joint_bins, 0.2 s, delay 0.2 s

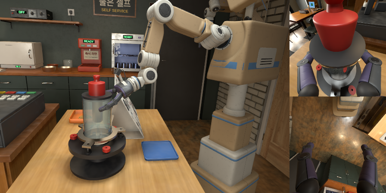R joints 142 5 -117 78 -84 54 64, 385 -139 474, 0 0 -100, 0 100 0, 126, tips 0 -74 146, 0 74 147. L joints -32 116 -65 103 -6 -57 -73, 66 850 252, 5 92 -40, 100 -5 0, 99, tips 0 58 146, 0 -58 147. Torso joints 607. Base. Camera -589 1095 480, 79 -55 -27, -56 -82 4

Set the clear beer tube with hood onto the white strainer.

128 128 128 128 128 128 128 255 128 128 128 128 128 128 127 125 130 125 128 127 126 171 128 128 128 128 128 128 128 128 128 128
